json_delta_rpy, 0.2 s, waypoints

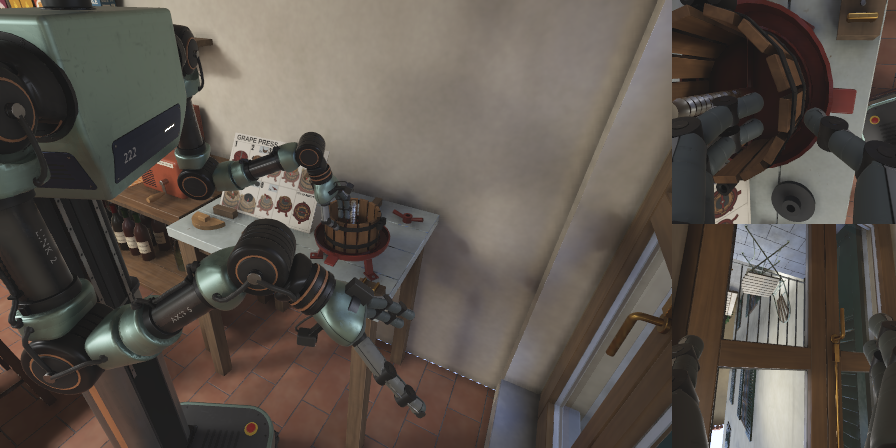R 554 -263 324, 78 -5 -62, 0 100 -8, 126, tips 0 -75 146, 12 74 147, -12 74 147. L 442 302 186, 32 15 -94, -42 -87 -28, 32, tips 0 25 146, 12 -24 146, -12 -24 146. Base. Camera 469 -587 730, -4 85 -53, 100 5 2

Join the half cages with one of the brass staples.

{"right": {"position": {"x": 0.0, "y": 0.2, "z": 0.0}, "rotation": {"roll": -0.1, "pitch": 0.0, "yaw": 0.0}, "thumb": {"thumb_x": 0.0, "thumb_y": 0.1, "thumb_z": 0.0}}, "left": {"position": {"x": 1.0, "y": -1.3, "z": 21.1}, "rotation": {"roll": -0.1, "pitch": 0.4, "yaw": -0.5}, "grip": 0.26, "thumb": {"thumb_x": 0.0, "thumb_y": 0.3, "thumb_z": 0.1}, "index": {"index_x": 0.0, "index_y": -0.2, "index_z": 0.0}, "middle": {"middle_x": 0.0, "middle_y": -1.0, "middle_z": -0.3}}, "base": {"forward": -0.1, "left": -0.1, "turn_left": 0.0}}
